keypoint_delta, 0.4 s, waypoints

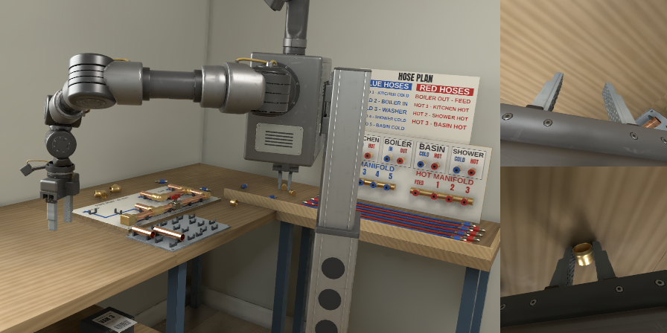R 185 539 2194, 0 100 0, 99 0 -12, 27. L -459 450 1294, 0 100 0, 19 0 98, 60. Base. Camera 542, 1 20 98, 100 -7 0

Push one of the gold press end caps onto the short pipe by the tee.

R490471497527501497473501501 L500500500500500500500500500 B500500500
